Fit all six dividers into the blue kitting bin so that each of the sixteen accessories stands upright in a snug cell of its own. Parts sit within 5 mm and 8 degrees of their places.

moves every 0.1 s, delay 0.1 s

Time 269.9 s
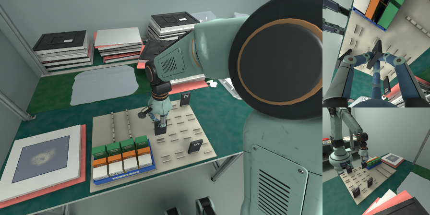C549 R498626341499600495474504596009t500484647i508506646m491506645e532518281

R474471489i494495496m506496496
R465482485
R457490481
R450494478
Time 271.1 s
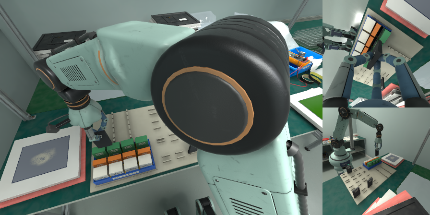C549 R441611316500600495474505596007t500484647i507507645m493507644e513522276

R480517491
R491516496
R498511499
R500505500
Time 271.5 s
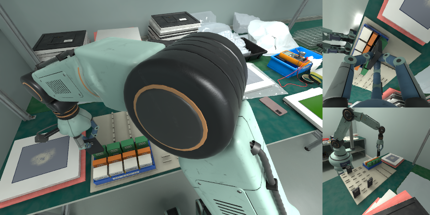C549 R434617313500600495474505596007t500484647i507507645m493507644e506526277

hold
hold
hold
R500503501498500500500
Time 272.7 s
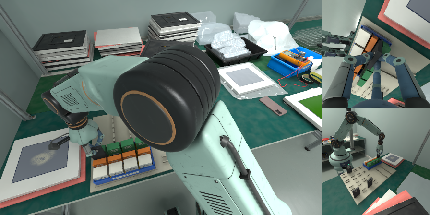C549 R433633313500600490474509596007t500484647i507507645m493507644e501532281

R500518500
R500515500
R500510500
R500505500
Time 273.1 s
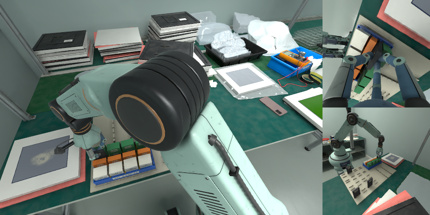C549 R433640313500600490474509596007t500484647i507507645m493507644e499534283

R500502500
hold
hold
Rt500508496i496495497m503495498
Rt500505497i500497498m500497499
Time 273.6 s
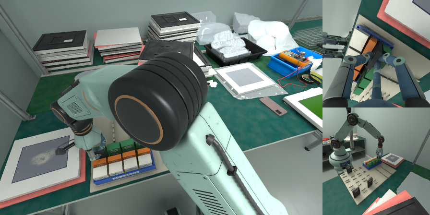C549 R433641313500600490474509596007t500484647i507507645m493507644e498535283

Rt500498499i507501501m493501502
Rt500494500i511504502m488504502
Rt500494500i512504502m488505502
Ri509504501m489505502
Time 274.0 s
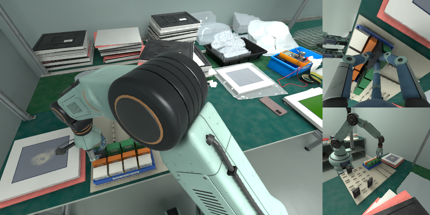C549 R433641313500600490474509596015t500481647i512508646m488508645e498535283

Ri507503501m492504502
Ri505503501
R500500500i501501500m494503501
R500495500i499500500
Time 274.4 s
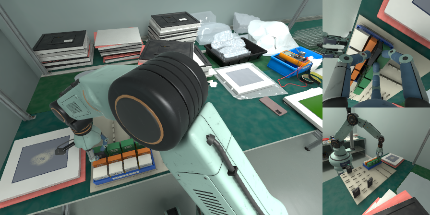C549 R433641313500600490474509596030t500477647i521512647m480511646e498535283

R501487501i498499500
R506478506i498499500m501499500
R513474511m504498500
R520481518501500500500
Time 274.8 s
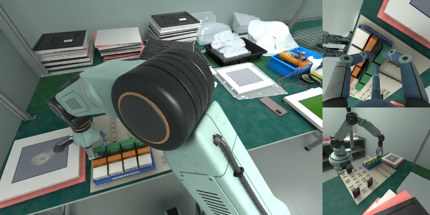C549 R435636314500600490474509596033t500477647i520512647m476513647e501533282

R527491524
R535497532
R542499537501500500500m501500500
R545499539
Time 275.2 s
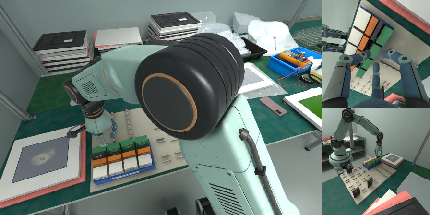C549 R446630324499600491473508596030t500477647i520511647m480511647e508529284

R545499540502500499500
R545499540
R545499540501500500500
R545499540502500500500
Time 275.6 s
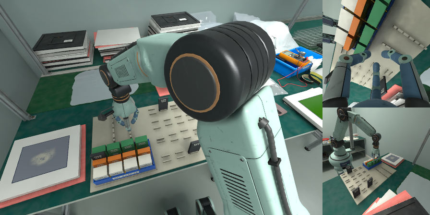C549 R466630342500600493474506596029t500477647i520511647m480511647e517527289

R544499539
R545499540
R545499540502500500500
R545500540
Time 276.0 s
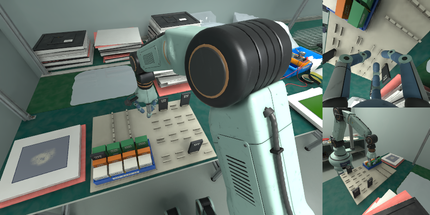C549 R486629359499600495473505596029t500477647i520511647m480511647e524529295

R544500539502500500500
R545499540
R545499540502500499500
R545500539502500499500
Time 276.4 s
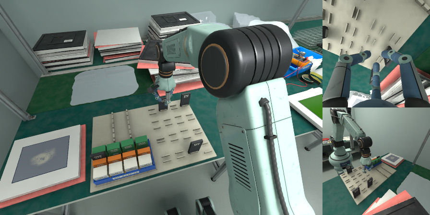C549 R506629377499600497473503596029t500477647i520511647m480511647e531533303

R544500539502500500500
R540500535
R536501531
R527509524502500499500
